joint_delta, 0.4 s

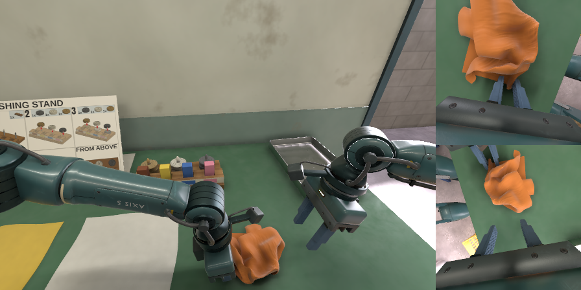R joints 88 69 -87 125 -82 80 -34, 361 -221 98, 0 25 -97, 100 0 0, 50. L joints 91 13 -105 109 -96 66 8, 346 -48 14, 1 -17 -98, -100 -2 -1, 20. Torso joints 320. Base. Head -6 31. Camera 118 -9 471, 85 -9 -52, -10 -99 0

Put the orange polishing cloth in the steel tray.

R500499500498501500499500 L498500499497501499497488 E500501
